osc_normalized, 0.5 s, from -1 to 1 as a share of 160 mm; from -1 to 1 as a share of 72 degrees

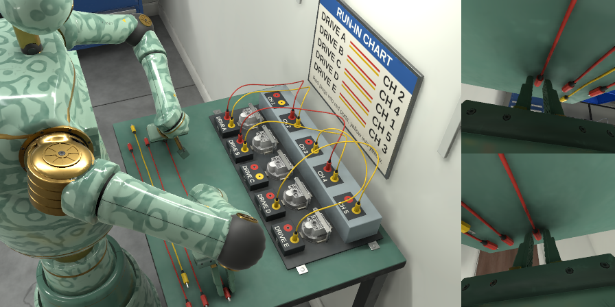R 324 -307 19, -1 -60 -80, 100 -1 0, 18. L 327 236 19, 0 60 -80, -100 0 0, 18. Base. Camera 124 -855 1052, 25 66 -71, 94 -35 0

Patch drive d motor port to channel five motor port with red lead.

[0.001, -0.002, -0.019, 0.000, 0.000, 0.000, 0.67, 0.003, 0.002, -0.016, 0.000, 0.000, 0.000, 0.67, 0.000, 0.000, 0.000]
